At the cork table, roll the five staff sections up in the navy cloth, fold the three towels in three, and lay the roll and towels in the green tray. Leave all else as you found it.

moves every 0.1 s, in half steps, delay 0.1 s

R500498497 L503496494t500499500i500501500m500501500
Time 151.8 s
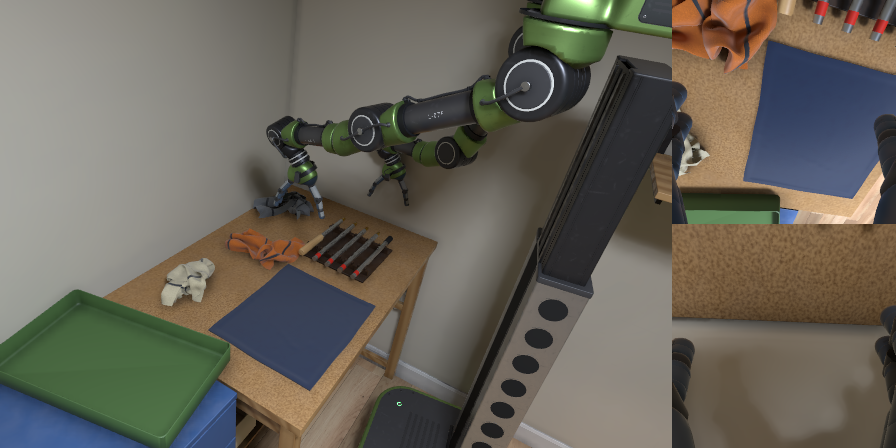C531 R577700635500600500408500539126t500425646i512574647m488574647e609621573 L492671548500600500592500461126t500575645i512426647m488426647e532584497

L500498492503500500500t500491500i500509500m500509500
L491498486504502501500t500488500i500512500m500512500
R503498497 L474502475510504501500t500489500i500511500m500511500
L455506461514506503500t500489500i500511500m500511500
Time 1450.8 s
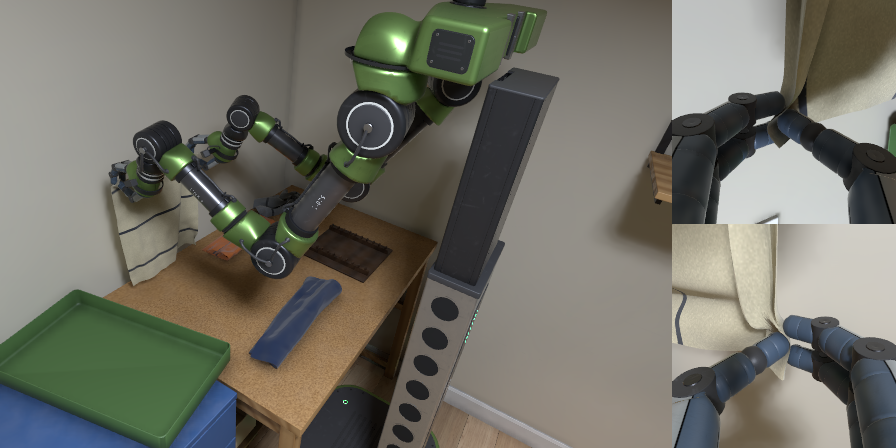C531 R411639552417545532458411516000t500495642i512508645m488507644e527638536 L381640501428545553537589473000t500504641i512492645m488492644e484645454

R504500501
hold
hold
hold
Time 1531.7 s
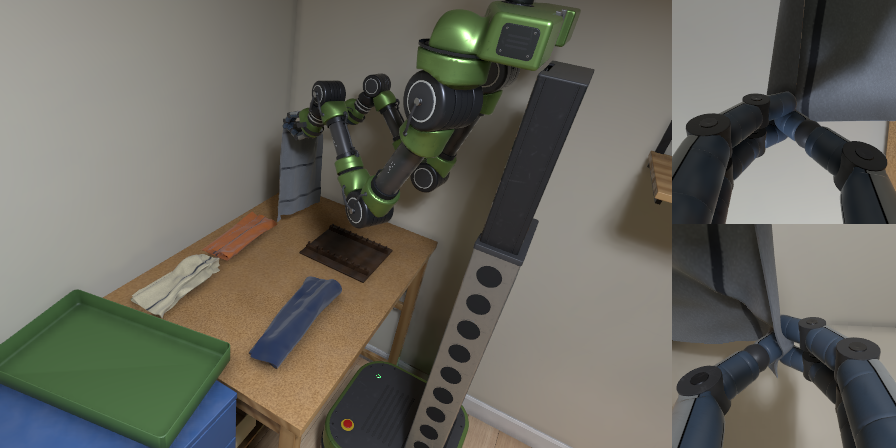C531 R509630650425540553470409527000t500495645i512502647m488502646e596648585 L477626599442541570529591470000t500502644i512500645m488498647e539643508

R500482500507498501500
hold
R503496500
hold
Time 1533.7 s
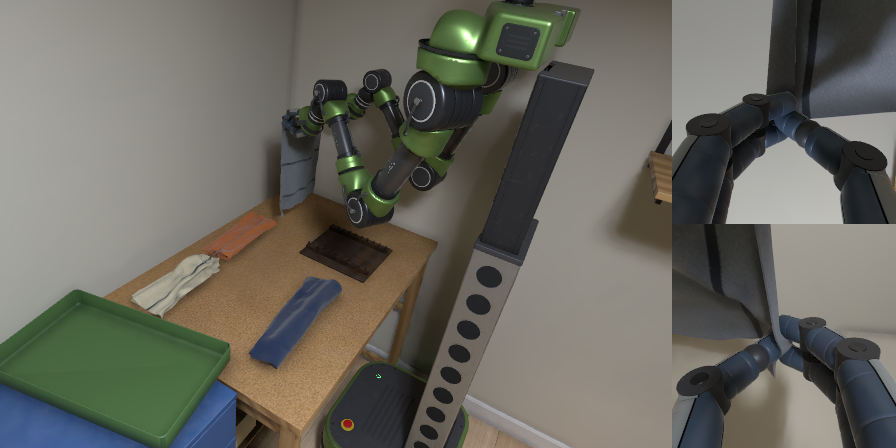C531 R508626650424537554470407522000t500495645i512502647m488502646e595648585 L476624599440539570525592471000t500502644i512500645m488498647e539643508

hold
hold
hold
hold
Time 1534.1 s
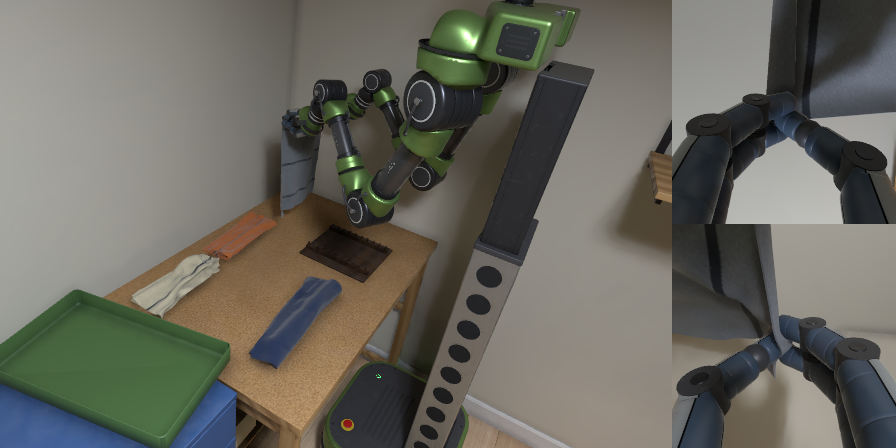C531 R508626650424537554470407522000t500495645i512502647m488502646e595648585 L476624599440539570525592471000t500502644i512500645m488498647e539643508

hold
hold
hold
hold
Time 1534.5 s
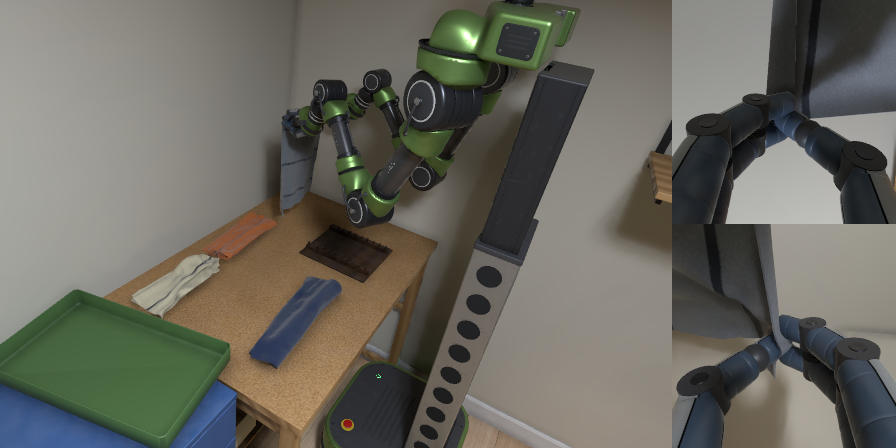C531 R508626650424537554470407522000t500495645i512502647m488502646e595648585 L476624599440539570525592471000t500502644i512500645m488498647e539643508

hold
hold
hold
hold
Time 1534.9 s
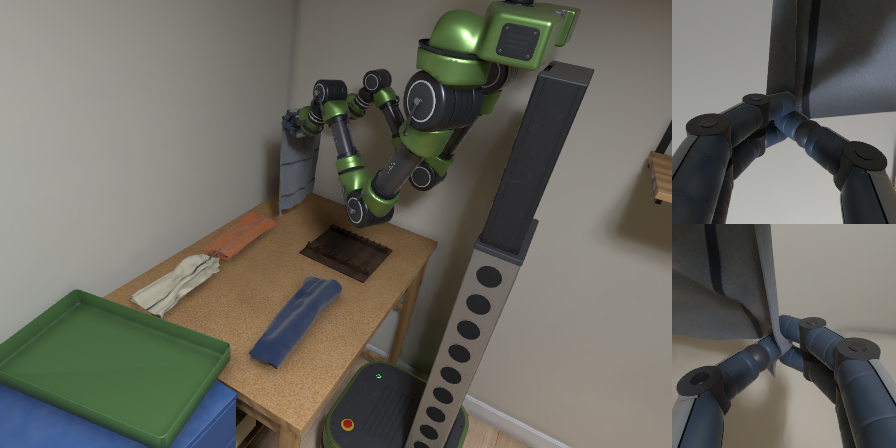C531 R508626650424537554470407522000t500495645i512502647m488502646e595648585 L476624599440539570525592471000t500502644i512500645m488498647e539643508

hold
hold
hold
hold
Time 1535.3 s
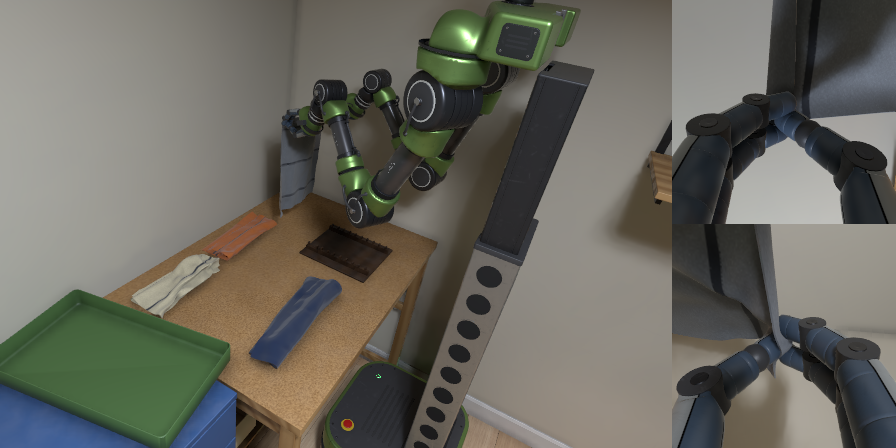C531 R508626650424537554470407522000t500495645i512502647m488502646e595648585 L476624599440539570525592471000t500502644i512500645m488498647e539643508

hold
hold
hold
hold
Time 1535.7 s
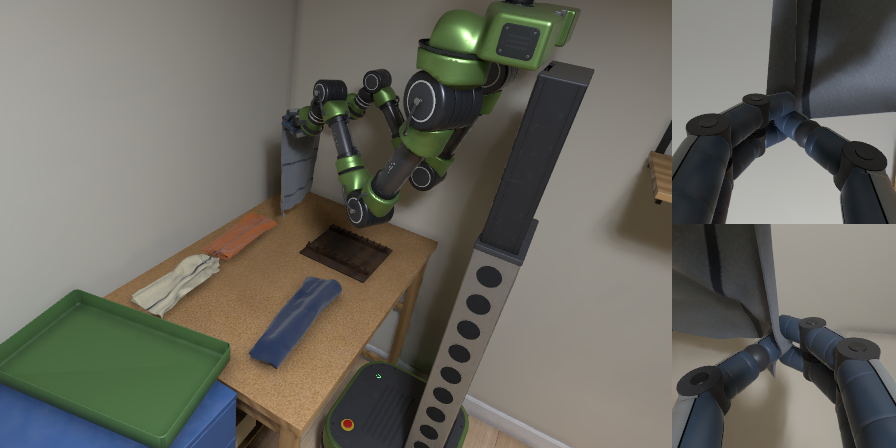C531 R508626650424537554470407522000t500495645i512502647m488502646e595648585 L476624599440539570525592471000t500502644i512500645m488498647e539643508

B499505500
B498516500
L499500490 B497531499
B495545499
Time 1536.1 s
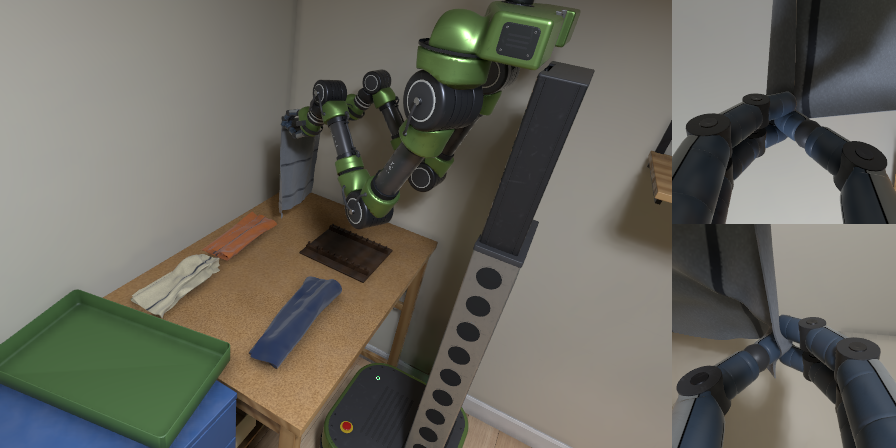C531 R507626648424537553470407522000t500495645i512502647m488502646e593648583 L475624596440539570525592470000t500502644i512500645m488498647e538643506

B494554499
B493558500
B494556500
B495548499
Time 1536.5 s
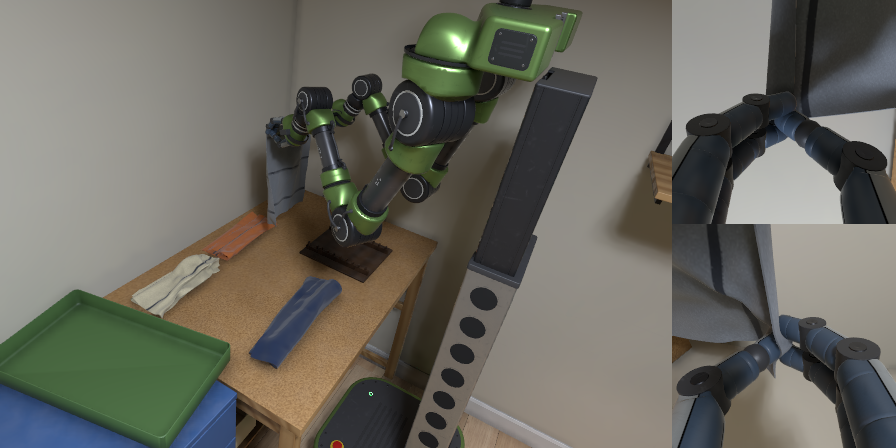C531 R495625621424537554470407521000t500495645i512502647m488502646e582648558 L463624570440538570526592471000t500502644i512500645m488498647e526643481

B496535499
B497520500
hold
hold
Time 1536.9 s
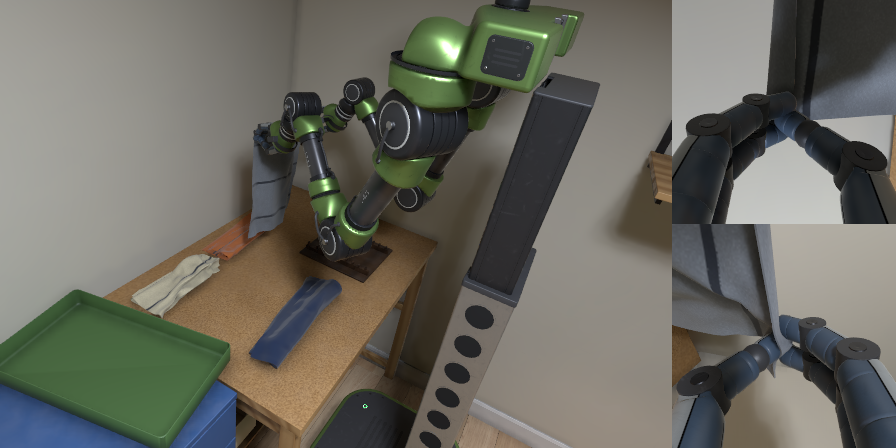C531 R491625613424537554470407521000t500495645i512502647m488502646e578648548 L459624561440539570525592471000t500502644i512500645m488498647e522643472

hold
hold
hold
hold
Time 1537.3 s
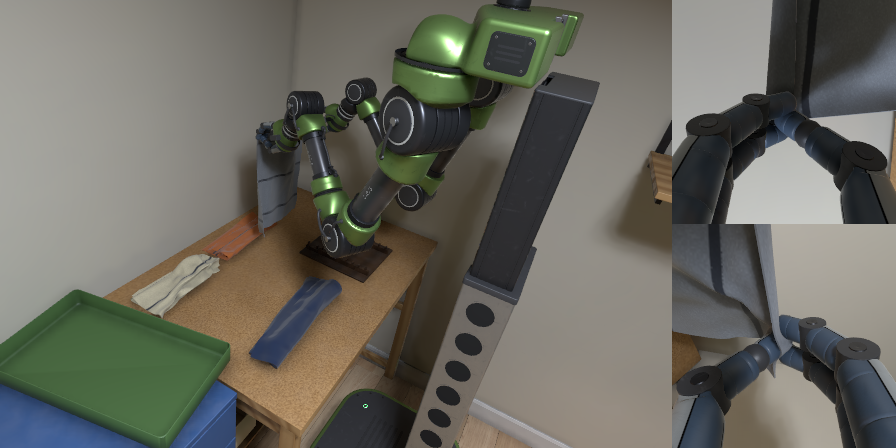C531 R492626615424537554470407522000t500495645i512502647m488502646e578648549 L460624563440539570525592470000t500502644i512500645m488498647e522643472

hold
hold
hold
R503500500 L503498500
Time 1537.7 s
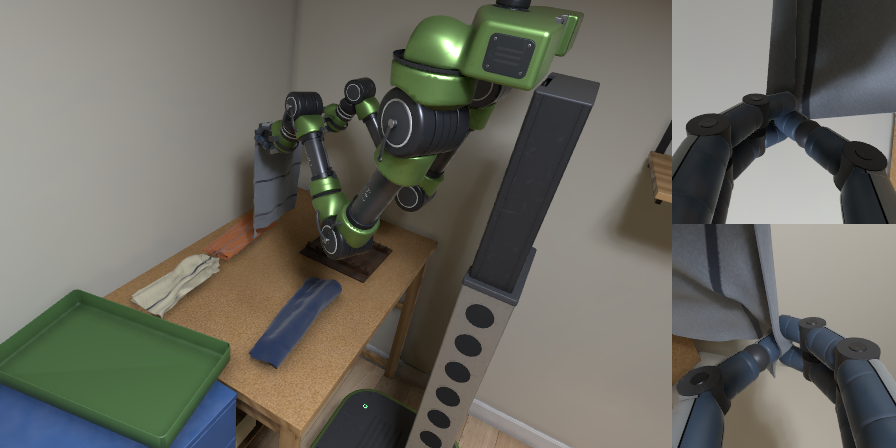C531 R492626614424537554470407522000t500495645i512502647m488502646e578648549 L460624562440539570525592471000t500502644i512500645m488498647e522643472

R501498499
hold
R500498494 L497500492
R497500492500498500500 L496502487
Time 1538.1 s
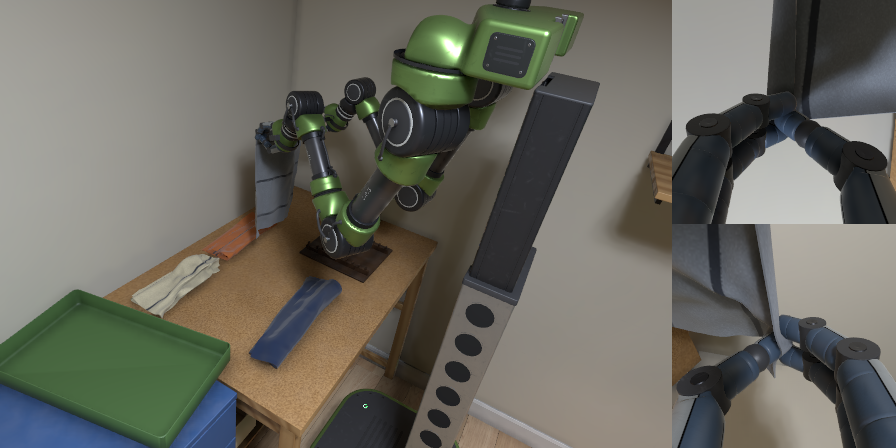C531 R492625614424537554470407522000t500495645i512502647m488502646e578648549 L460624563440539570525592471000t500502644i512500645m488498647e522643472

R491504483 L490504479
R486506472500496500500 L484508468500498500500
R479510459500494500500 L474510455499496499500
R471510449500492500500 L469510444499494499500
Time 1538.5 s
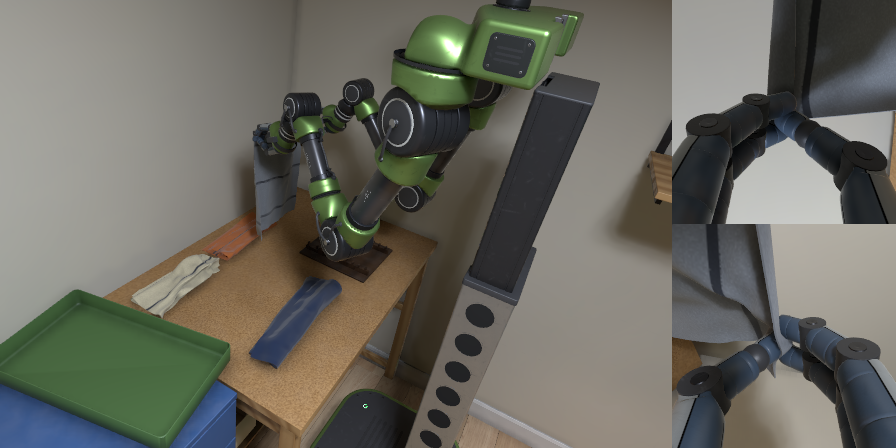C531 R490626611424537553469407521000t500495645i512502647m488502646e578648548 L458625560440539570525592471000t500502644i512500645m488498647e522643471

R466512444499492499500 L464512439499494499500
R464512439499492499500 L463512435499494499500
R464514439499492499500 L462512437499494499500
R466514441499492499500 L463512435
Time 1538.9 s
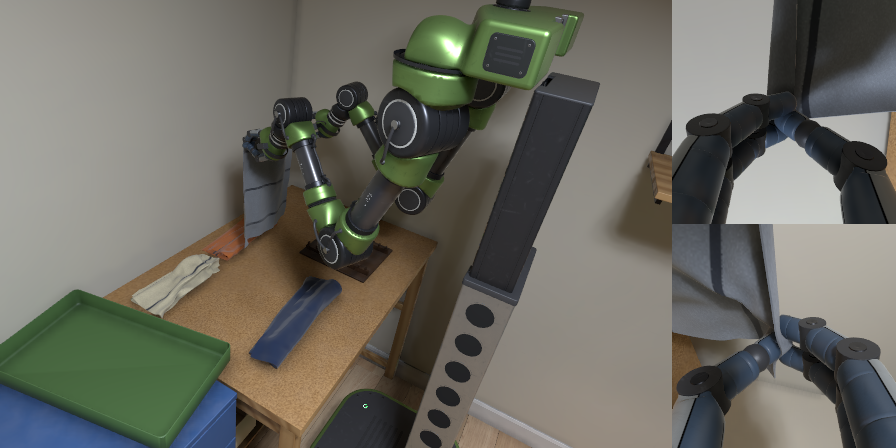C531 R483628600421538549468407520000t500495645i512502647m488502646e577648544 L451627549438540568527592471000t500502644i512500645m488498647e521645465

R466514441499490499500 L463514435497494500500
R466512441499490499500 L463514435499494499500
R466512441500490500500 L462514437499494499500
R464512442500492500500 L462512437499494499500
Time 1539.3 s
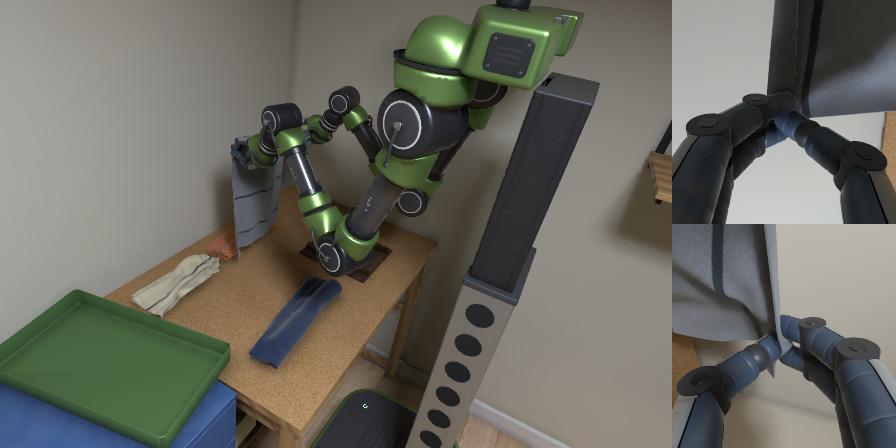C531 R477630591420539545466408519000t500495645i512502647m488502646e576648542 L445629540437541566528591471000t500502644i512500645m488498647e521646461

R464514442499492499500 L462512437497494500500
R466514441499492499500 L463512435497494500500
R466514441499490499500 L463514435499494499500
R467514442499490499500 L464512437499494499500
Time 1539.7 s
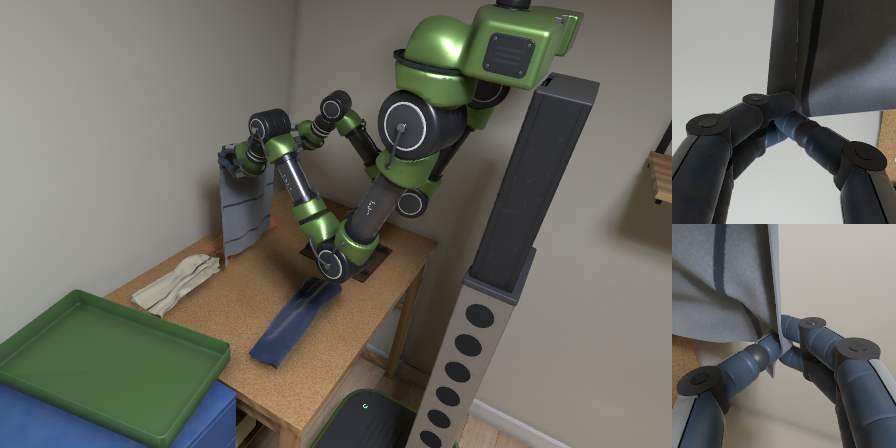C531 R470633581418539541465408517000t500495645i512502647m488502646e574648540 L439631530435542564530591471000t500502644i512500645m488498647e520647457

R466512444499492499500 L464512437499494499500
R466512444499492499500 L463512438497492500500
R467512445500492500500 L464512439
R471512449500492500500 L466512444499494499500
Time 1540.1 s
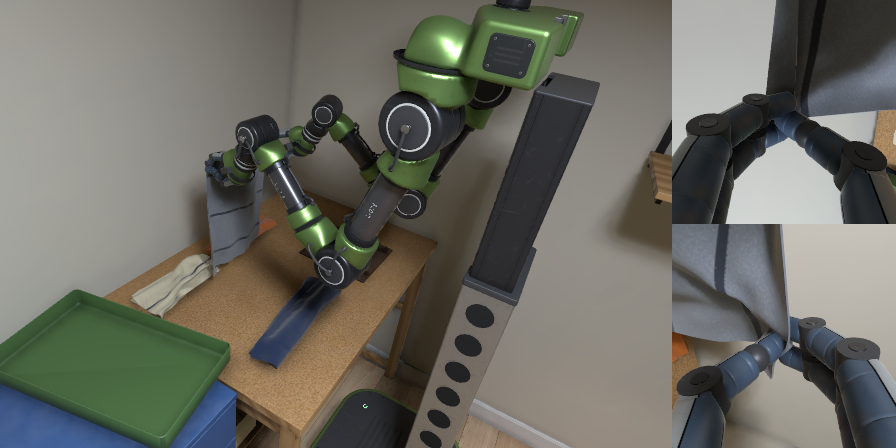C531 R463635569416540536463408516000t500495645i512502647m488502646e571647537 L432634518433543561531590471000t500502644i512500645m488498646e520648452

R479510459497494500500 L474510452499496499500
R486506472497494500500 L481506465499496499500
R491504483 L490504479
R499502493500498500500 L496502487
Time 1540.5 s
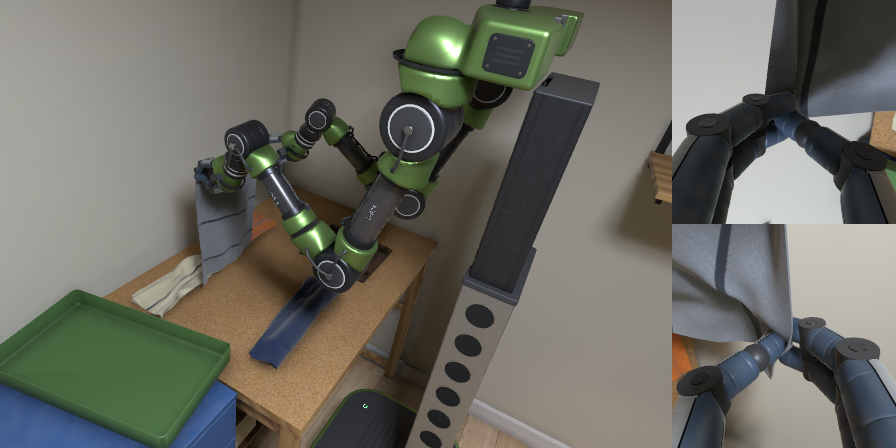C531 R459636564415541533462409515000t500495645i512502647m488502646e570647536 L428635512433543560532590471000t500502644i512500645m488498646e519648451

hold
hold
hold
hold
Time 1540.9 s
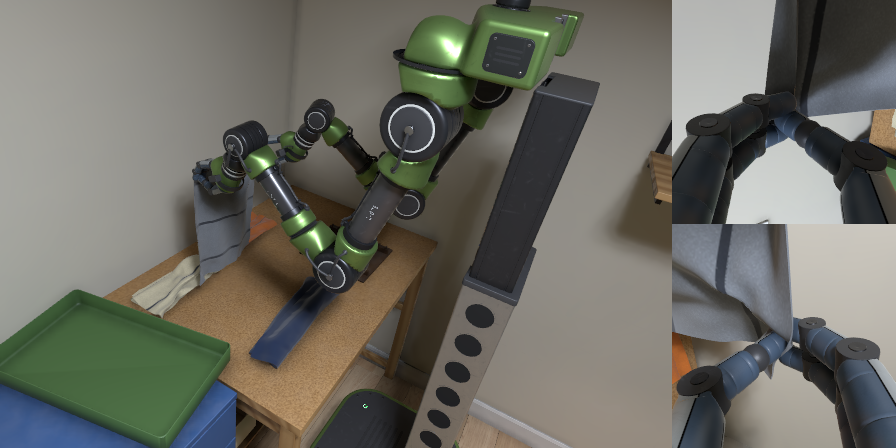C531 R459636563415541533462409515000t500495645i512502647m488502646e570647536 L428635512433544560533590471000t500502644i512500645m488498646e519648450

hold
hold
hold
hold
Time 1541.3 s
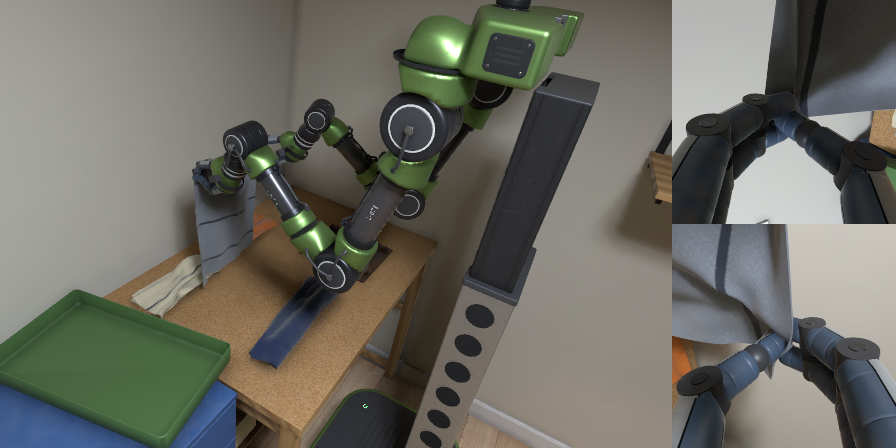C531 R459636563415541533462409514000t500495645i512502647m488502646e570647536 L428635512433544560533590471000t500502644i512500645m488498646e519648450

hold
hold
hold
hold
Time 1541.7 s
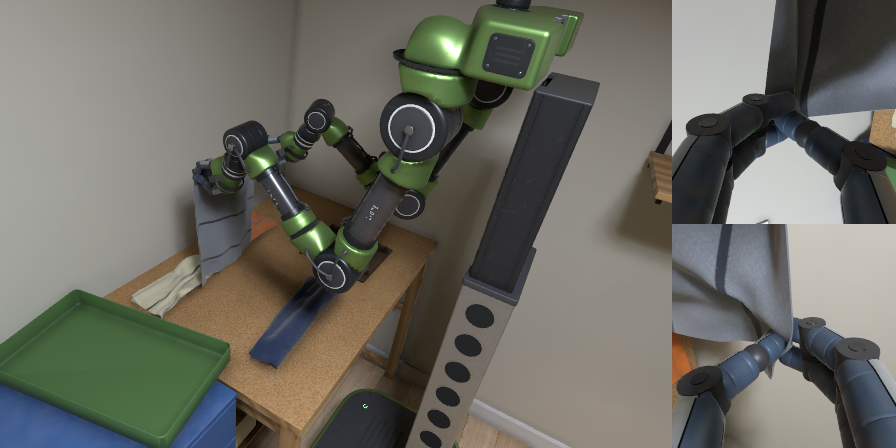C531 R459636563415541533462409515000t500495645i512502647m488502646e570647536 L428635512433544560533590471000t500502644i512500645m488498646e519648450

hold
hold
hold
hold
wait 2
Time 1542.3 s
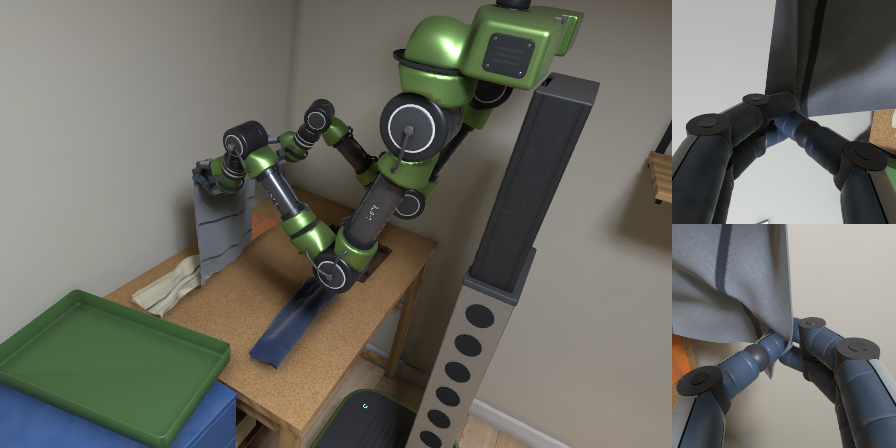C531 R459636563415541533462409515000t500495645i512502647m488502646e570647536 L428635512433544560533590471000t500502644i512500645m488498646e519648450

hold
hold
R506504503 L501504499
R504508501499502499500 L501508499
R504516499499504496500 L503518497499498499500
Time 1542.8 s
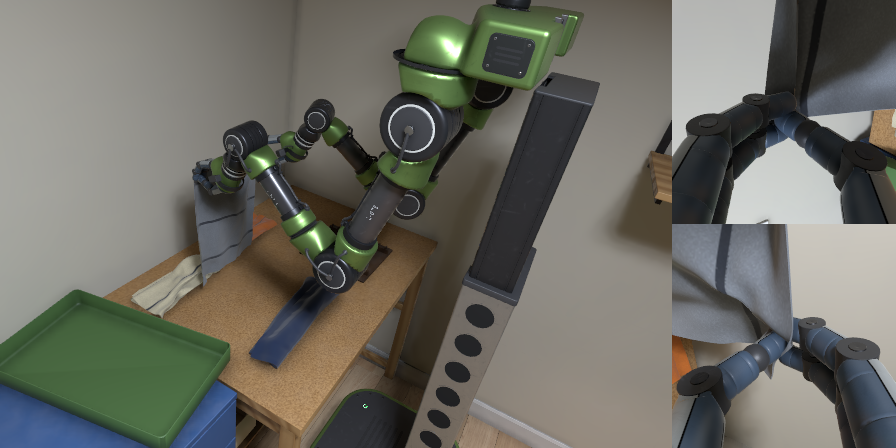C531 R459636563415541533462409514000t500495645i512502647m488502646e570647536 L428635512433544560532590471000t500502644i512500645m488498646e519648450

R506522494497504494500 L506526494
R510530493496504493500 L508534491497498497500
R514534491496504493500 L513538490
R521536487497504494500 L520540486497500497500
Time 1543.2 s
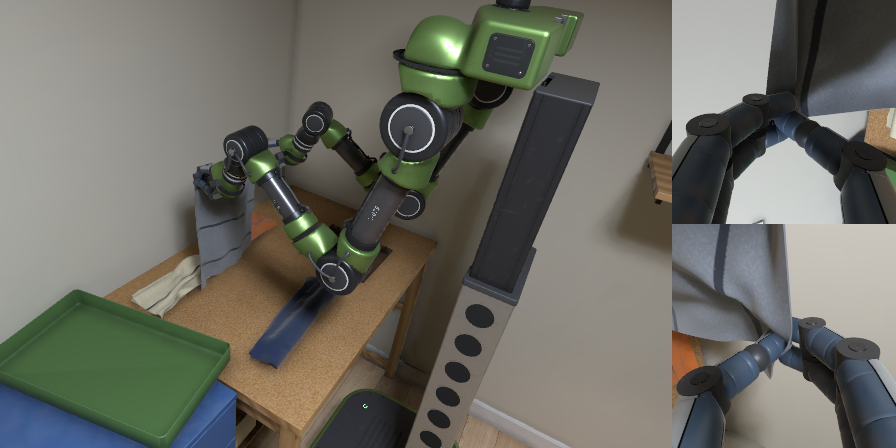C531 R459640562417543534460410516000t500495645i512502647m488502646e570647536 L428639511433544559533590471000t500502644i512500645m488498646e521649449

R528536486499502496500 L527536484
R532530484499500496500 L531530480497500497500
R537524483 L534522480
R538518481 L535518479
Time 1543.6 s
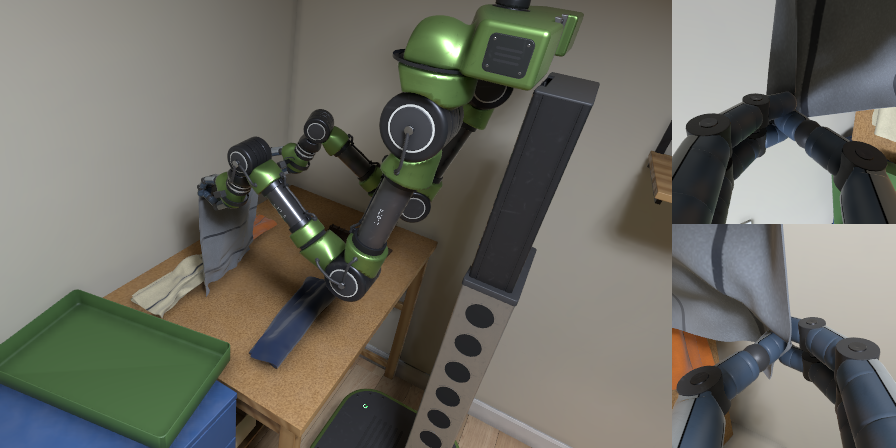C531 R462645560418546535457411518000t500495645i512502647m488502646e574648534 L432645509434546559535589469000t500502644i512500645m488498646e526650446

R540514480499500499500 L537512477
R541510479 L541510476
R545510477 L542508474499500499500
R545510477499500499500 L542508474
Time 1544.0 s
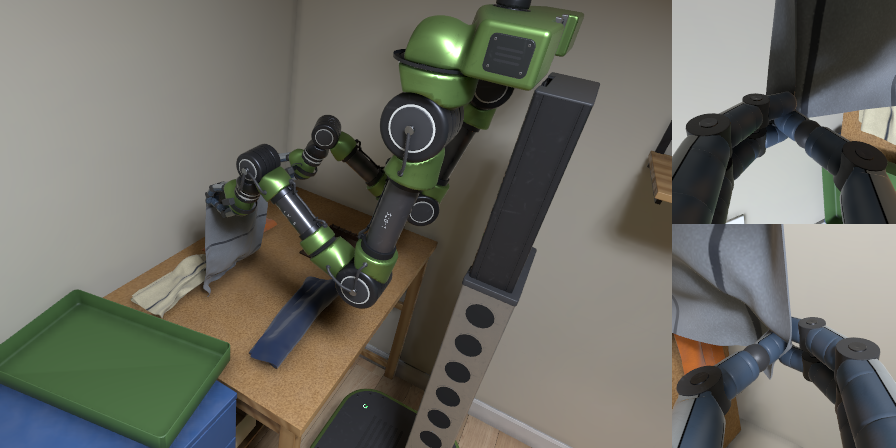C531 R468648556419547535457412518000t500495645i512502647m488502646e580650533 L438648505434547558535588469000t500502644i512500645m488498646e533651442

R547510476 L542508474
R542510477497502497500 L542510474499498499500
R542512477 L539512474497498497500
R541516479497500497500 L539514474
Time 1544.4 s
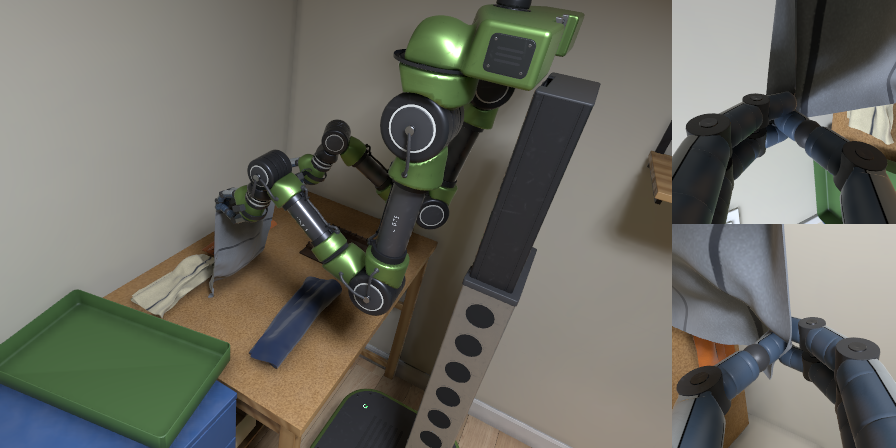C531 R475649552419548535456412519000t500495645i512502647m488502646e587651532 L445649501434548558536588468000t500502644i512500645m488498646e540652439

R541518479499500496500 L538518476497500497500
R540520480 L538520476
R540522480499500496500 L537522477497500497500
R540524480 L537522477497500497500
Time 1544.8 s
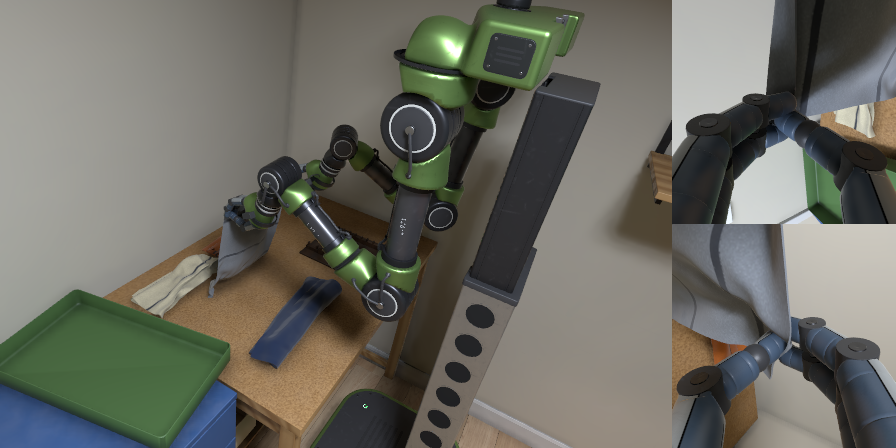C531 R482652548420550534454413520000t500495645i512502647m488502646e593652532 L451652497435550557537587467000t500502644i512500645m488498646e546652435

R538524481497500497500 L535522479497500497500
R537526480499500496500 L535524479497500497500
R535526481497500494500 L534524480497500497500
R535528481 L532526479496498496500
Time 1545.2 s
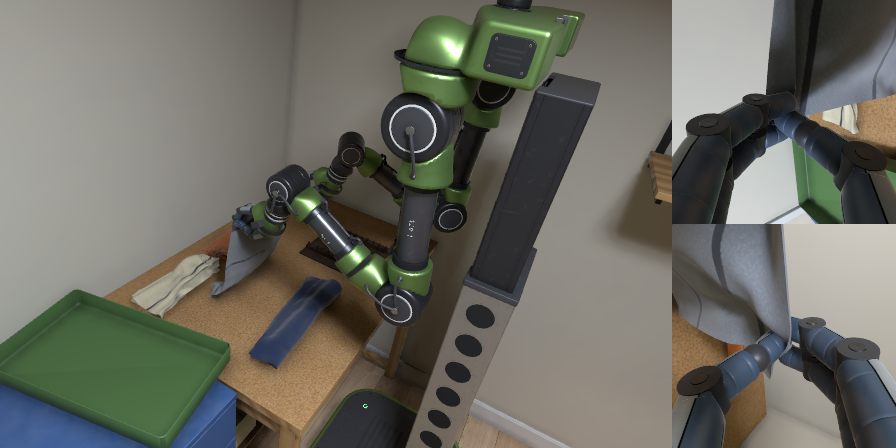C531 R488657544421552534452414520000t500495645i512502647m488502646e601652532 L457657493436552557539585466000t500502644i512500645m488498646e555651430

R535528481496500496500 L532528479
R535528481 L532528479496498496500
R534530483499500496500 L534530480
R534532483499500496500 L532530481497500497500
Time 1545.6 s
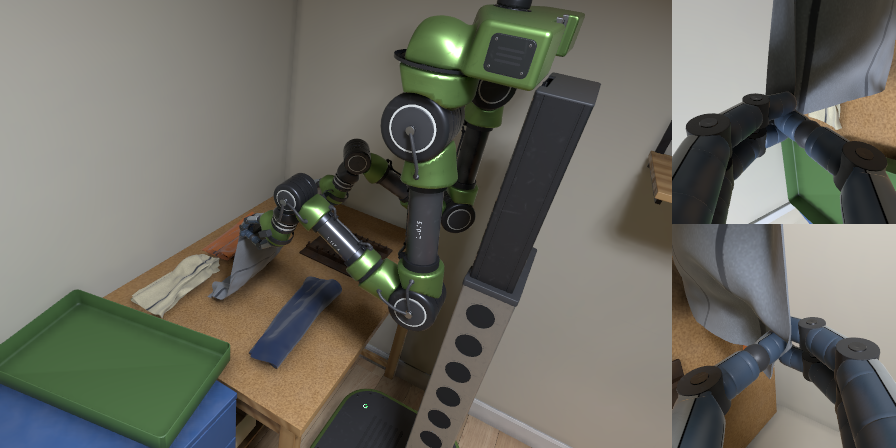C531 R493661541423554533451416522000t500495645i512502647m488502646e605652532 L462661490437554555541584464000t500502644i512500645m488498646e559650428

R534532483497500494500 L532532481497500497500
R532534484497500494500 L530532481496500496500
R532534484497500494500 L530534481
R530534487 L525532483497500497500
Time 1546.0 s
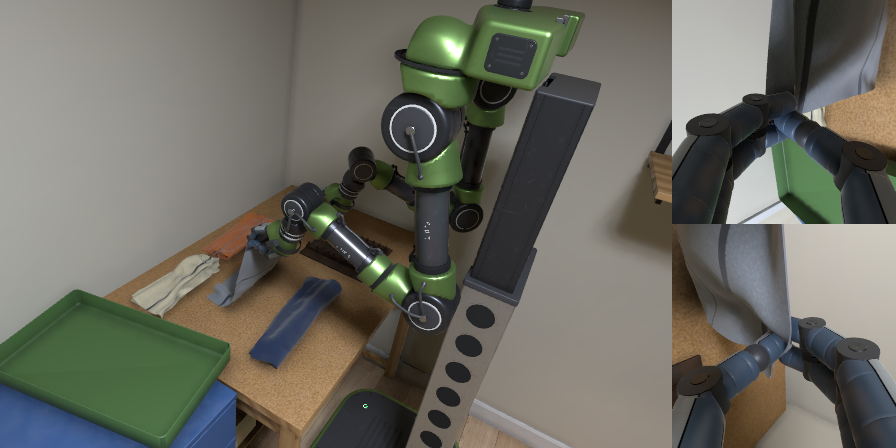C531 R498666538424556533448417522000t500495645i512502647m488502646e611651533 L467666487438556554542583463000t500502644i512500645m488498646e566648424

R525530489499500496500 L524530484497500497500
R520524491 L517522489
R516518493 L513516493
R508510497499500499500 L507508496
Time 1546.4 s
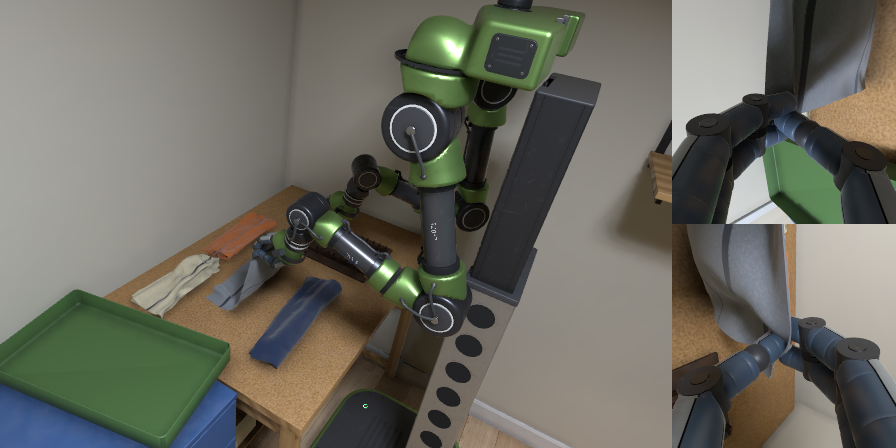C531 R502671536425558532447419523000t500495645i512502647m488502646e615651534 L471671485439558554543581461000t500502644i512500645m488498646e570646422

R506506500
hold
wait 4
R500502503 L497502500
R494500506 L493502501499500499500
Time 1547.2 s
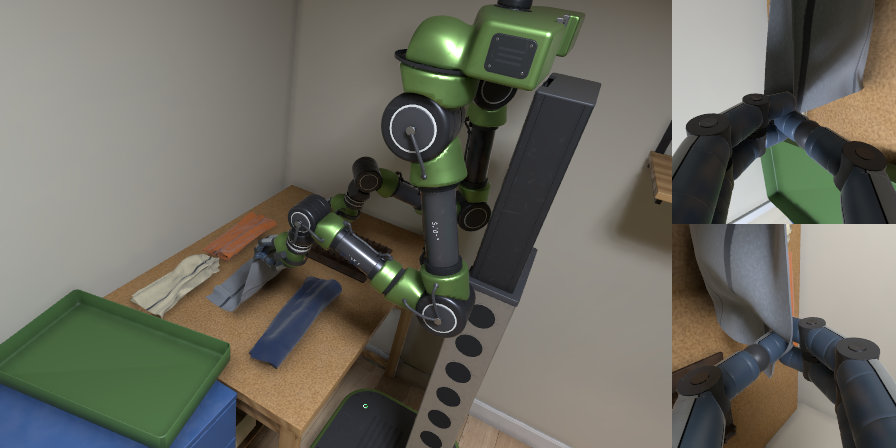C531 R502672535425558532446419523000t500495645i512502647m488502646e616650534 L472672485439558554543581461000t500502644i512500645m488498646e571646421

R486500511499500499500 L484500507
R477502517 L479500513497500497500
R469502523499500496500 L470500519
R465502524 L465502521497498497500
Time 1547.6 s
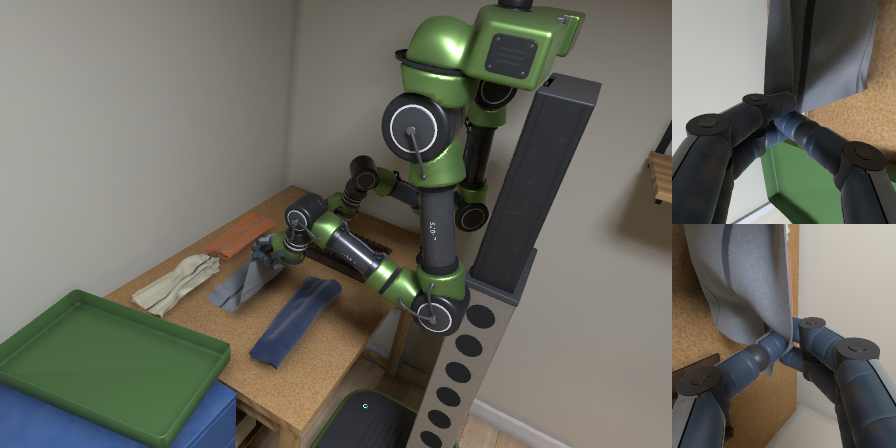C531 R499672537426559532446419523000t500495645i512502647m488502646e612651533 L469672486440559553544580460000t500502644i512500645m488498646e566648424

R461502526499500496500 L462502521497498497500
R462504527499500496500 L462502521497498497500
R462502527497500494500 L463500520497500497500
R463502526 L465500521497500497500
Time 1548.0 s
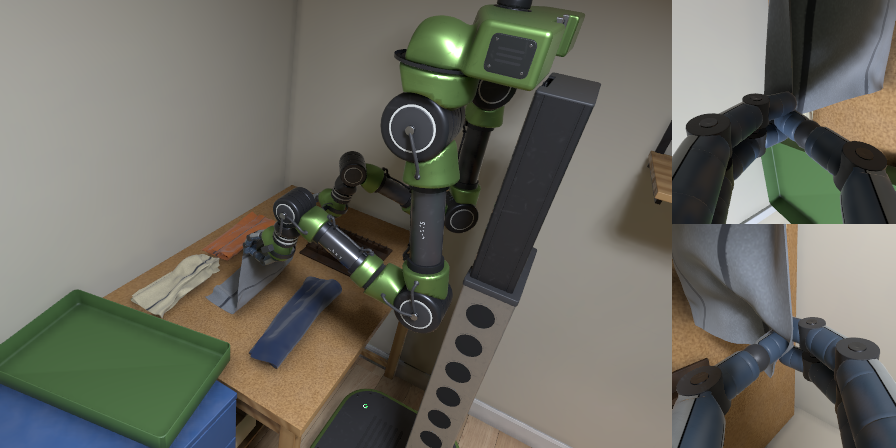C531 R493672541427561531444421524000t500495645i512502647m488502646e606652532 L463672490440561552546579460000t500502644i512500645m488498646e560649427

R465504524 L465502521499500496500
R465504524497502497500 L465502521499500496500
R465504524499500496500 L465504521497500497500
R465504524499500496500 L466504520497500497500
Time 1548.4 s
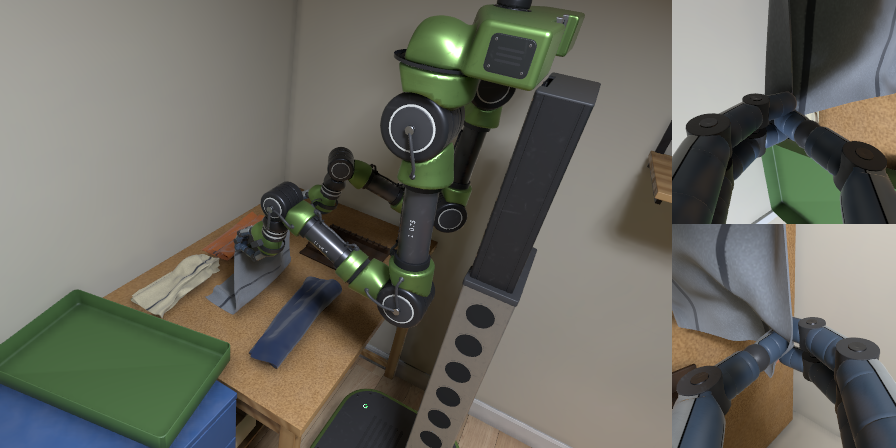C531 R486673545428563531442422525000t500495645i512502647m488502646e598652531 L457673494441563551547578459000t500502644i512500645m488498646e552651431

R465506524499500496500 L466506520497500497500
R468508524 L466508520497498497500
R468514524497500497500 L465512521497498497500
R469518523497500497500 L466516520497500497500
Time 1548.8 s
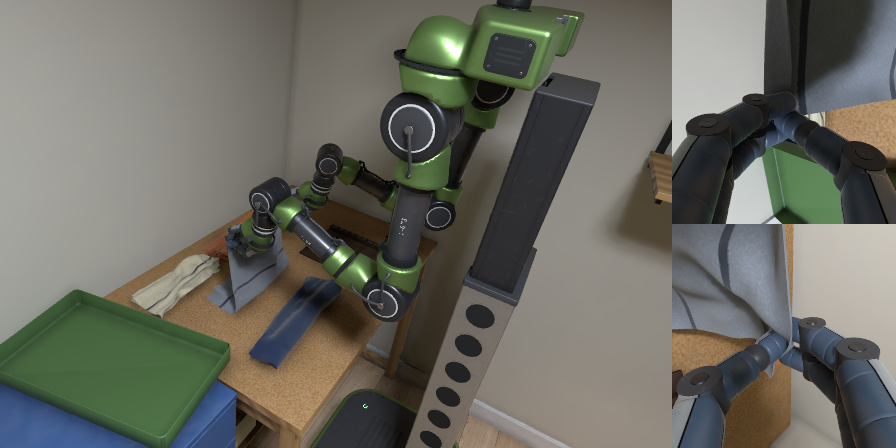C531 R480674549430564530441424525000t500495645i512502647m488502646e590651532 L451674497443564550548576457000t500502644i512500645m488498646e545652436

R468522524 L466520520497500497500
R469526523499502496500 L466524520497500497500
R469528523 L466528520
R469530523499500496500 L466530520497500497500
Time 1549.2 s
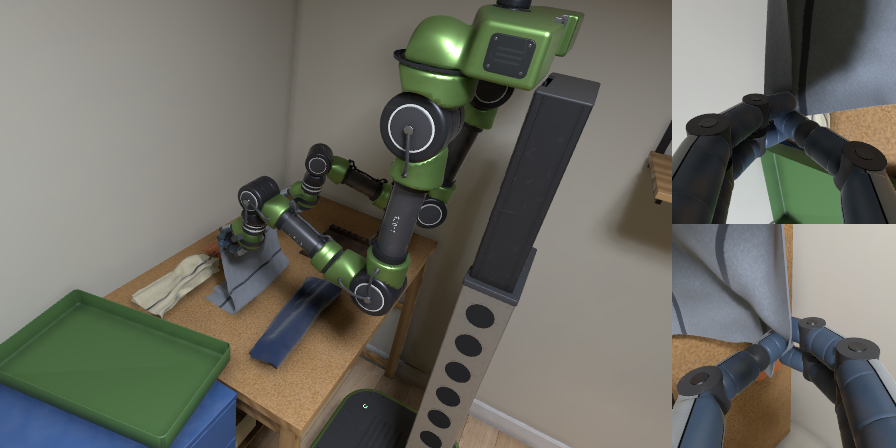C531 R474677553431566529440425526000t500495645i512502647m488502646e584651533 L445677501444566549550575456000t500502644i512500645m488498646e539652439

R469532523497500497500 L468532519
R470534521497500497500 L468532519497500497500
R472536520499500496500 L470532519
R473536519499500496500 L470534519497500497500
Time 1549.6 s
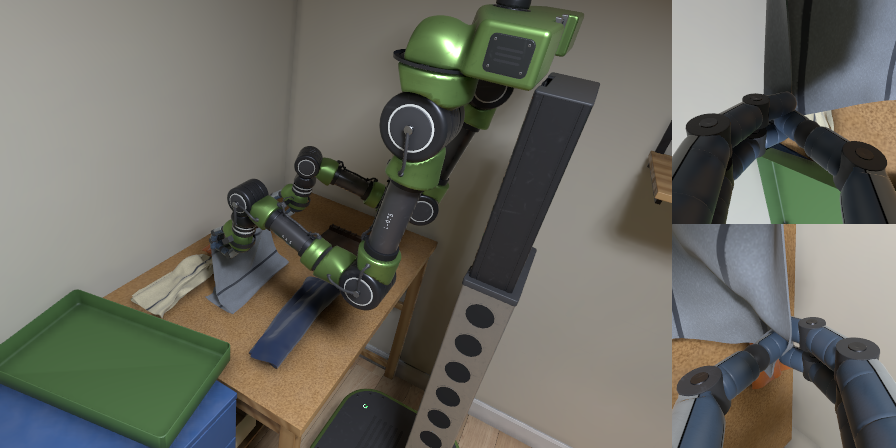C531 R468683556432568529438426527000t500495645i512502647m488502646e579649534 L439683505445568549551574455000t500502644i512500645m488498646e533651443

R475534520 L472534517
R475532520497500497500 L472534517497498497500
R476532519 L473532516
R476534519 L473532516
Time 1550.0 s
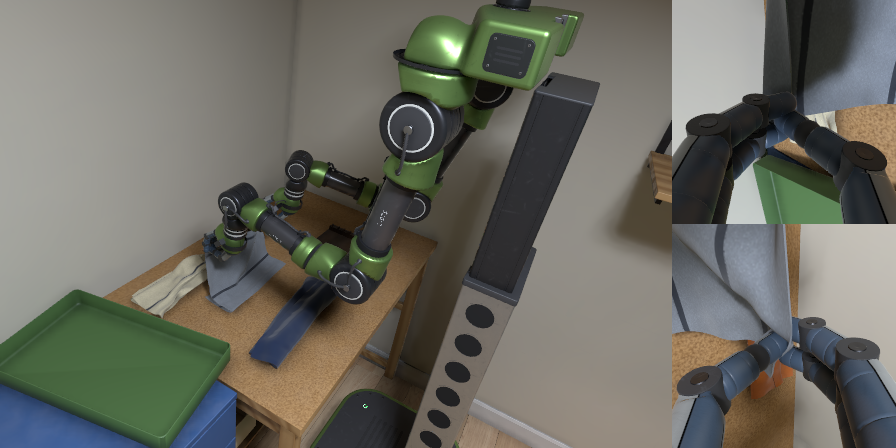C531 R462688559434569528436428527000t500495645i512502647m488502646e573648535 L433688508446569548552572454000t500502644i512500645m488498646e528650446

R476536519499502499500 L475532514499500499500
R476536519 L475534514
R477536517499500499500 L475534514499500499500
R479536516499500499500 L476536513499500499500
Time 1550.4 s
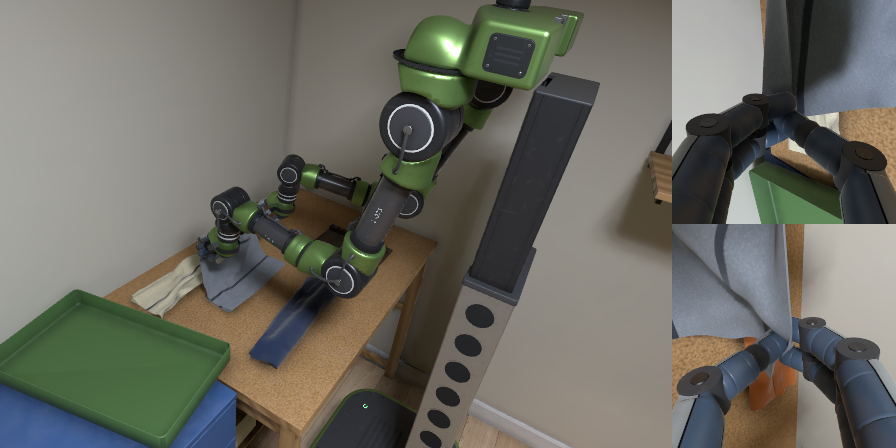C531 R457695563434570528436428528000t500495645i512502647m488502646e567646537 L428695511446570547553571454000t500502644i512500645m488498646e522649449

R480538517 L477536514
R480538517500500497500 L477538514499500499500
R482540516 L479540513
R482540516499500499500 L479540513499500499500
